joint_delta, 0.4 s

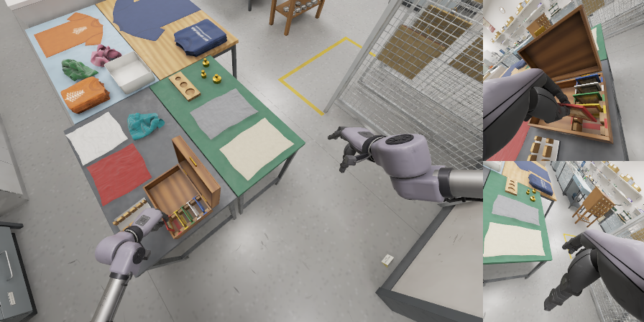R joints -41 128 129 19 -32 113, 482 -321 1237, 0 0 -100, 100 0 0, 96, tips 15 -12 123, 26 105 124, 5 106 125, -16 106 122, -40 102 103. L joints -31 26 117 36 -44 -16, 322 315 965, 6 -8 -99, -92 37 -9, 0, tips 14 -41 124, 21 -52 125, 5 -45 63, -12 -43 56, -28 -40 51. Torso joints 681. Base. Camera 220 -2 1772, 41 -1 -91, -3 -100 0

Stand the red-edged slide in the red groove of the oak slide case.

R500500500500501500500 L517469457511510448500t506484494i499516492m500500500r500500500l500500500 B500500500
